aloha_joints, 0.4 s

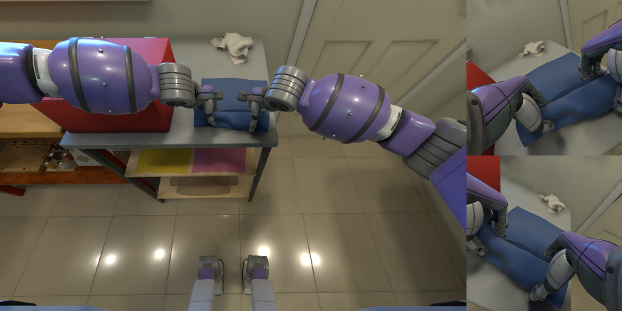R joints 78 37 -72 107 32 -73 75, 518 -58 873, -5 18 -98, 100 -3 -5, 52, tips 15 -3 125, 21 64 125, 4 64 126, -13 64 122. L joints 108 37 -110 106 42 -53 91, 524 64 874, -6 -17 -98, -100 4 5, 20, tips 16 -20 125, 21 -57 127, 4 -55 126, -12 -52 122. Torso joints 450. Base. Head 0 62. Camera 142 0 1316, 47 0 -88, 0 -100 0
[1.887, 0.652, -1.927, 1.850, 0.732, -0.922, 1.594, 0.21, 0.016, -0.020, 0.125, 0.021, -0.057, 0.127, 0.004, -0.055, 0.126, -0.012, -0.052, 0.122, 1.354, 0.637, -1.262, 1.874, 0.565, -1.268, 1.304, 0.54, 0.015, -0.003, 0.125, 0.021, 0.064, 0.125, 0.004, 0.064, 0.126, -0.013, 0.064, 0.122, 0.450, 0.000, 0.000, 0.000, 0.001, 1.081]

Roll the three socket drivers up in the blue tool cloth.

[1.885, 0.652, -1.927, 1.850, 0.727, -0.923, 1.597, 0.66, 0.015, -0.004, 0.124, 0.021, -0.085, 0.125, 0.004, -0.084, 0.126, -0.013, -0.084, 0.122, 1.353, 0.637, -1.262, 1.873, 0.564, -1.268, 1.306, 0.78, 0.015, 0.002, 0.125, 0.021, 0.092, 0.125, 0.004, 0.091, 0.125, -0.013, 0.091, 0.122, 0.450, 0.000, 0.000, 0.000, 0.001, 1.081]
